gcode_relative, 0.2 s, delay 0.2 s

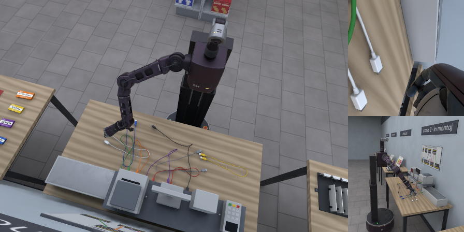R 382 -542 880, -29 -66 -69, 92 -39 0, 19, tips 14 17 90, 14 61 91, 6 36 62, -8 34 55, -18 33 50. Base. Camera 800 -71 2210, -43 -4 -90, -22 97 6

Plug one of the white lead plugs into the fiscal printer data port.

G91 G1 X-0.7 Y0.6 Z0.3 A0.2 B0.0 C-0.3 S19.1
